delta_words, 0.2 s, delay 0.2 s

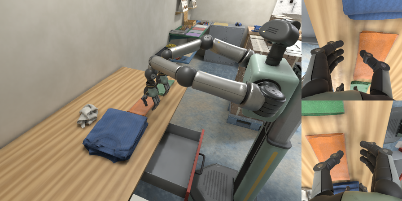R 104 682 1144, 3 100 -1, 91 -3 -42, 42, tips 0 -31 145, 23 29 147, 0 29 147, -23 29 147. L 20 684 966, 2 100 -1, -90 2 43, 41, tips 0 30 145, 23 -29 147, 0 -29 147, -23 -29 147. Base. Camera 1635, 2 55 83, 100 -3 0

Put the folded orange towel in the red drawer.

R up 1 near 1 tipaway 0 close 1t500500500i500500500m500500500r500500500 L up 1 near 1 open 1t500499500i500500500m500500500r500500500 B563501495
